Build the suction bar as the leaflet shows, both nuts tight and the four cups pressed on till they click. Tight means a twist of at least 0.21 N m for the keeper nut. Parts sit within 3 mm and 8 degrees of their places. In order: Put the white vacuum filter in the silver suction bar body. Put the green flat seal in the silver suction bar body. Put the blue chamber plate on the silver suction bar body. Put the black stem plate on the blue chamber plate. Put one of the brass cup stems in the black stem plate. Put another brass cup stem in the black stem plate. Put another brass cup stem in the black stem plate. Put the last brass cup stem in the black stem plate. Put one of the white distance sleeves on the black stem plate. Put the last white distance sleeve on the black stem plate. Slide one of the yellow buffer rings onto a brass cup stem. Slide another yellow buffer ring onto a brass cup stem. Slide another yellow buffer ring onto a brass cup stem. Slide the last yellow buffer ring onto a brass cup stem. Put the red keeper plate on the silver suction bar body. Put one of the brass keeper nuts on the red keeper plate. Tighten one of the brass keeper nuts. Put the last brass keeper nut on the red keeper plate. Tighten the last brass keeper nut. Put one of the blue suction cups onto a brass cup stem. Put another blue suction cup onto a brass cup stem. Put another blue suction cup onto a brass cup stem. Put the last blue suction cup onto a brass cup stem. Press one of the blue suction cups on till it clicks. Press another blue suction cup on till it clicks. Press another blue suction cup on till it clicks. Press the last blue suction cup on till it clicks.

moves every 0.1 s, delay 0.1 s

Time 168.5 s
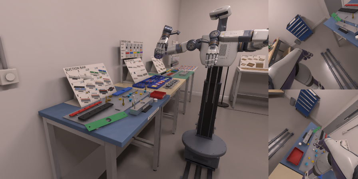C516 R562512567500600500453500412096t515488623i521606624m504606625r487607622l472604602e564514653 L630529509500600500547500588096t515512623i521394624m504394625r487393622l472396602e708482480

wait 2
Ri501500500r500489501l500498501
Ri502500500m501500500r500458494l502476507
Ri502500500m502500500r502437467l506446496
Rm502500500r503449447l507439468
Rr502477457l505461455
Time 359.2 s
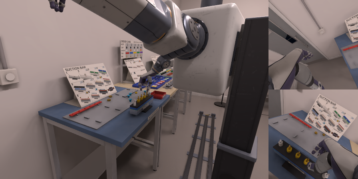C516 R518567490490597479406497534017t515525625i515570626m507543574r490541566l479539559e623515522 L455469376500600500598500482096t515512623i521394624m504394625r487393622l472396602e470466302

R496501530499518500500
R495509535499520500500
R494514537500521500500e494505500
R494515536500520500500
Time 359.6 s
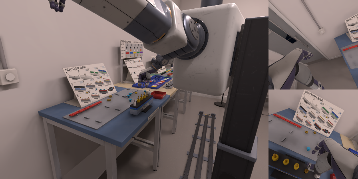C516 R516565501485597481416498554019t515523625i515570626m507543574r490541566l479539559e623515522 L455469376500600500598500482096t515512623i521394624m504394625r487393622l472396602e470466302

R494514536500520500500
R494514537500520500500
R494514537500520500500
R494515537500521500500
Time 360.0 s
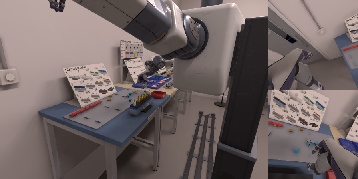C516 R513571515481597485434499575019t515523625i515570626m507543574r490541566l479539559e620517522 L455470376500600500598500482096t515512623i521394624m504394625r487393622l472396602e470466302

R494515537500521500500
R494515537500520500500
R494515537500520500500
R494514537500520500500e479508500
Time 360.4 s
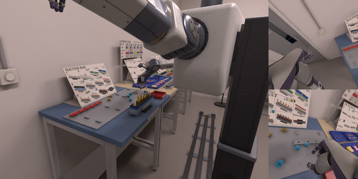C516 R510577531477597490459499591019t515523625i515570626m507543574r490541566l479539559e614522522 L455470376500600500598500482096t515512623i521394624m504394625r487393622l472396602e470466302

R494514537500521500500
R494514537500521500500
R493515536500520500500
R493515535500519499500
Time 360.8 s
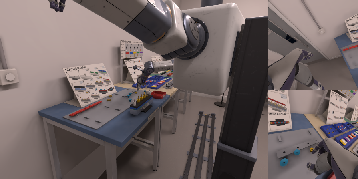C516 R507583546475597496486500599019t515523625i515570626m507543574r490541566l479539559e606526521 L455469376500600500598500482096t515512623i521394624m504394625r487393622l472396602e470466302

R494515530501517499500
R496515523501513500500
R498511513501508500500
hold
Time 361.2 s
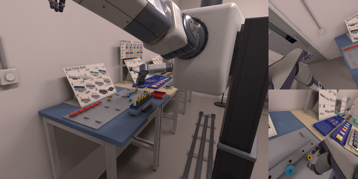C516 R504589558476597502509500600019t515523625i515570626m507543574r490541566l479539559e596530520 L455470376500600500598500482096t515512623i521394624m504394625r487393622l472396602e470466302

hold
hold
hold
R500505501
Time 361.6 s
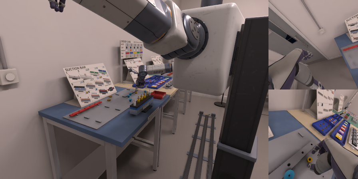C516 R504590560476597503513500599019t515523625i515570626m507543574r490541566l479539559e594531519 L455469376500600500598500482096t515512623i521394624m504394625r487393622l472396602e470466302

R500510501
R501514501
R501513500
R501509500
